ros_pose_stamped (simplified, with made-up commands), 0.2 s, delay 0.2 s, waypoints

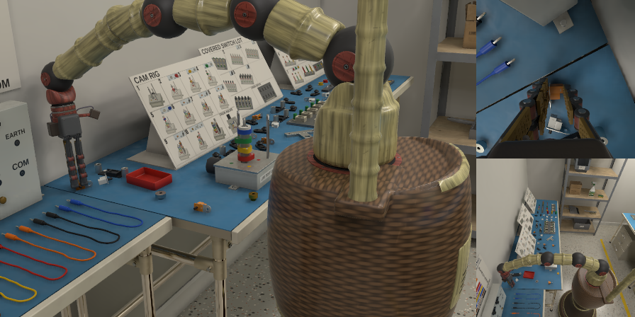R 808 -69 30, -13 8 -99, 84 -52 -15, 24. Base. Camera -191 1031 615, 39 -85 -35, -91 -41 -2
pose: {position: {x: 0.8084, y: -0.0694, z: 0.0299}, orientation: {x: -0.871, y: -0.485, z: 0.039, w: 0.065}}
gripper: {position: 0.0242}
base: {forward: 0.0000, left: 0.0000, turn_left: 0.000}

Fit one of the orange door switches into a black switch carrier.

pose: {position: {x: 0.8083, y: -0.0700, z: 0.0739}, orientation: {x: -0.874, y: -0.480, z: 0.036, w: 0.064}}
gripper: {position: 0.0141}
base: {forward: 0.0000, left: -0.0003, turn_left: 0.000}
